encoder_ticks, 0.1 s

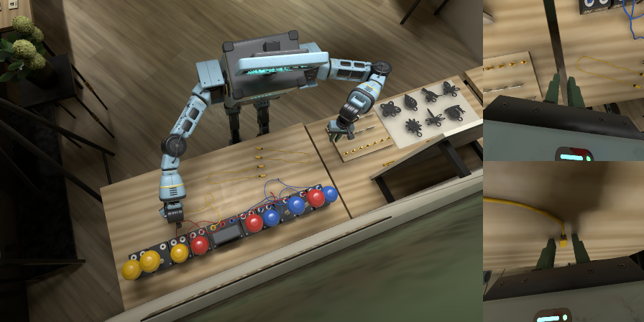R joints 112 47 -122 43 98 -93 -28, 483 -586 815, -49 -21 -84, 40 -92 0, 32. L joints 130 72 -91 130 93 -88 42, 413 300 1004, 19 -5 -98, -29 -96 0, 16. Torso joints 410. Base. Camera 832 -354 2208, -33 13 -94, 26 97 5
3326,2577,665,2542,3168,985,1729,32,3522,2863,1008,3532,3103,1051,2528,16,410,0,0,2048

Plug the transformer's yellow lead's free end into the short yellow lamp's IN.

3320,2574,667,2534,3168,987,1725,32,3522,2861,1008,3531,3103,1051,2529,16,410,0,0,2048
